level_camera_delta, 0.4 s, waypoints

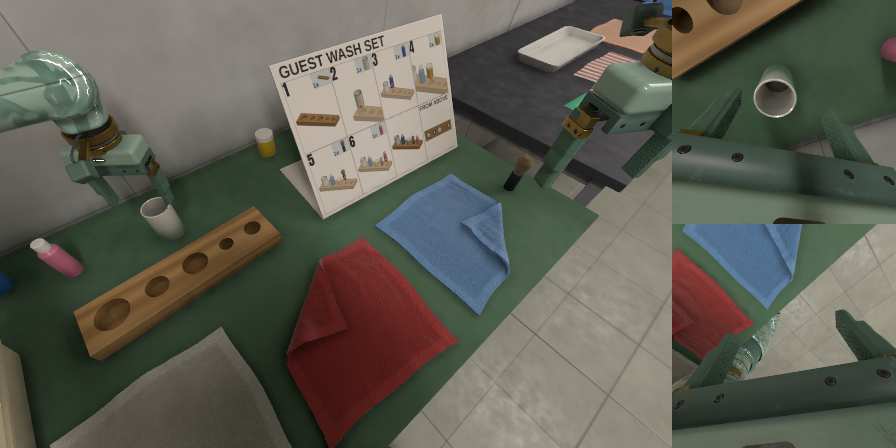R 309 250 276, 0 100 0, 99 0 15, 110. L -363 413 385, 0 100 -1, -100 0 -4, 91. Base. Head 0 52. Camera 1331, 0 79 62, 100 0 0

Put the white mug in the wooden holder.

R500500500 L510500514501500500500 B500500500 E500500
